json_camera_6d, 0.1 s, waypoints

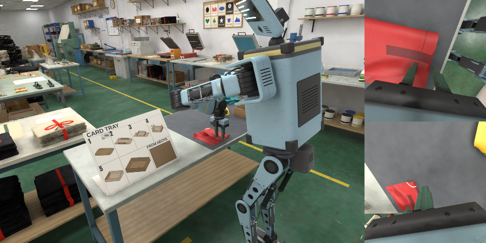R 222 -93 1574, -3 97 23, 76 -13 63, 0. L 236 91 1383, 9 93 37, 64 23 -73, 40. Base. Camera 1474, -5 -92 -40
{"right": {"position": [0.222, -0.093, 1.574], "rotation": [-0.645, -0.199, 0.738, 0.764, -0.128, 0.632], "gripper": 0.000}, "left": {"position": [0.236, 0.091, 1.383], "rotation": [0.761, -0.301, 0.575, 0.643, 0.229, -0.731], "gripper": 0.040}, "base": [0.000, 0.000, 0.000]}

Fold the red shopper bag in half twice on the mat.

{"right": {"position": [0.222, -0.094, 1.574], "rotation": [-0.645, -0.199, 0.738, 0.764, -0.128, 0.633], "gripper": 0.000}, "left": {"position": [0.237, 0.097, 1.385], "rotation": [0.761, -0.302, 0.574, 0.643, 0.231, -0.730], "gripper": 0.040}, "base": [0.000, 0.000, 0.000]}
